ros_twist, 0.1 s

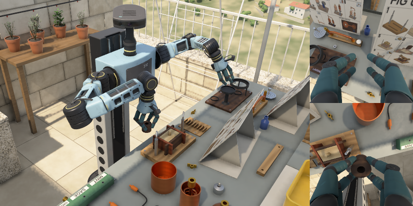R 338 -207 210, 0 -1 -100, -27 -96 1, 19, tips 20 -18 130, 19 18 130, -19 15 130, -19 -16 130. L 437 384 240, 51 21 -83, 31 -95 -6, 24, tips 18 20 131, 19 -20 131, -19 -21 131, -19 21 131. Base. Camera 1037 -1055 1008, -52 67 -53, 78 62 3

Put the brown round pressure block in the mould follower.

right_twist: {linear: {x: 0.062, y: 0.255, z: -0.017}, angular: {x: 0.00, y: 0.00, z: 0.00}}
right_gripper: {position: 0.004}
right_thumb: {thumb_x: 0.000, thumb_y: 0.000, thumb_z: 0.000}
right_index: {index_x: 0.000, index_y: 0.000, index_z: 0.000}
right_middle: {middle_x: 0.000, middle_y: 0.000, middle_z: 0.000}
right_ring: {ring_x: 0.000, ring_y: 0.000, ring_z: 0.000}
left_twist: {linear: {x: 0.002, y: 0.004, z: -0.002}, angular: {x: 0.00, y: 0.00, z: 0.00}}
left_gripper: {position: 0.024}
left_thumb: {thumb_x: 0.000, thumb_y: 0.000, thumb_z: 0.000}
left_index: {index_x: 0.000, index_y: 0.000, index_z: 0.000}
left_middle: {middle_x: 0.000, middle_y: 0.000, middle_z: 0.000}
left_ring: {ring_x: 0.000, ring_y: 0.000, ring_z: 0.000}
cmd_vel: {linear: {x: 0.000, y: 0.000}, angular: {z: 0.00}}
